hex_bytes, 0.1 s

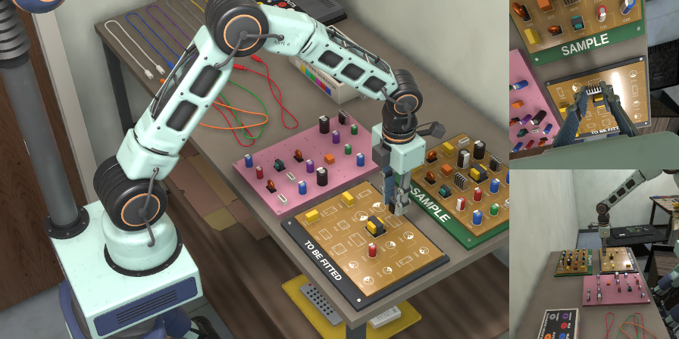R 193 1250 1222, 0 100 1, 51 1 -86, 29. Camera 1312, -5 68 73, 100 7 0

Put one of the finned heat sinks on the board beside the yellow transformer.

803808838800800800D91
